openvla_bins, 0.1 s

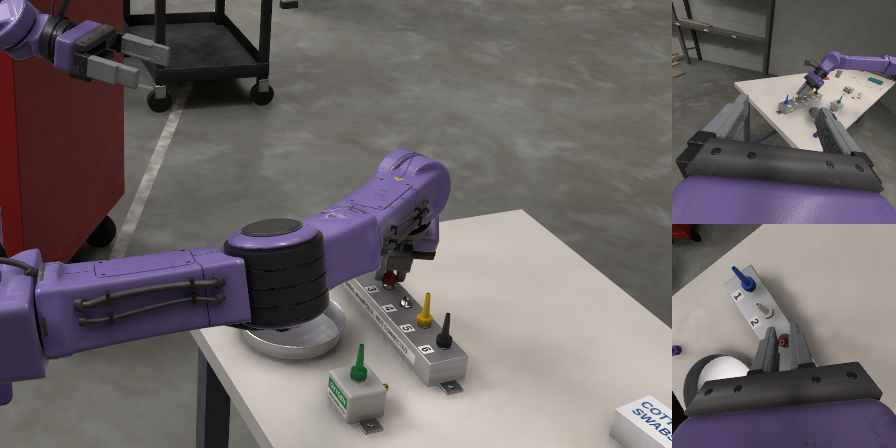R 74 60 1517, -8 50 86, 100 7 5, 19. L -275 -229 1620, 94 29 -17, -29 43 -86, 94. Camera 819, 8 -88 -47

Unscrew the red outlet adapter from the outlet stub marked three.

128 128 128 129 113 120 0 128 128 128 128 128 128 255
